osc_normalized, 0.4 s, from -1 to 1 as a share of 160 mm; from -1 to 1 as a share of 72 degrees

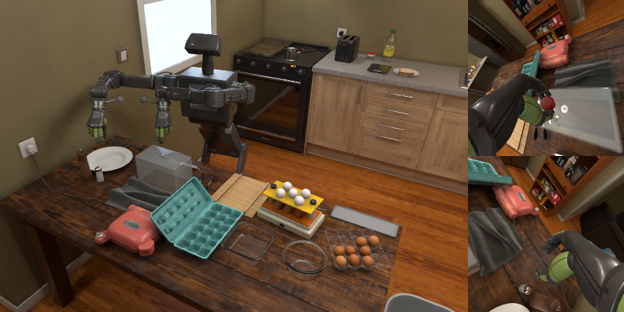R 523 -350 1053, 0 0 -100, 95 30 0, 42, tips 15 18 125, 24 75 126, 7 75 126, -10 41 66, -22 40 59. L 392 -106 1031, 0 0 -100, -93 -37 0, 26, tips 14 -27 124, 23 -67 125, 6 -68 125, -10 -43 56, -22 -41 51. Base. Camera 1808 750 1910, -81 -27 -52, -32 95 1

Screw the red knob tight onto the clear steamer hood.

[-0.003, -0.004, -0.001, 0.000, 0.000, 0.000, 0.12, 0.000, 0.000, 0.000, 0.000, 0.000, 0.000, 0.000, 0.000, 0.000, 0.000, 0.000, 0.000, 0.000, 0.000, 0.000, 0.015, -0.008, -0.293, 0.001, 0.001, -0.007, 0.77, 0.000, 0.000, 0.000, 0.000, 0.000, 0.000, 0.000, 0.000, 0.000, 0.000, 0.000, 0.000, 0.000, 0.000, 0.000, 0.000, 0.000, 0.000]
